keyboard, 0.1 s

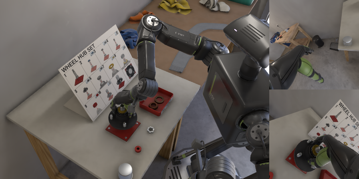R -51 885 704, 0 100 1, -90 0 43, 49, tips 14 14 124, 24 79 125, 6 79 125, -10 43 56, -22 42 51. L 97 765 269, 0 100 0, 99 0 16, 96, tips 15 12 123, 21 -106 124, 4 -106 125, -13 -107 122, -28 -104 102. Base. Camera 989, 0 72 69, 100 0 0

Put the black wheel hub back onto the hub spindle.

R> thumb 0 -9 1 index 0 5 1 middle 0 5 1
